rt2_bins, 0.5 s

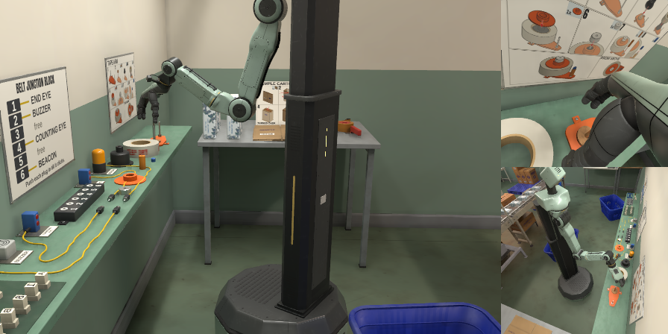R 598 172 136, 4 15 -99, 97 -25 0, 98, tips 20 -1 149, 31 114 150, 8 118 150, -13 49 79. Base. Camera -999 1673 533, 55 -79 -28, -82 -57 1

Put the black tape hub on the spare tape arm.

0 91 206 115 165 117 121 69 129 137 129 128 125 128 128 124 128 128 128 126 128 128 128
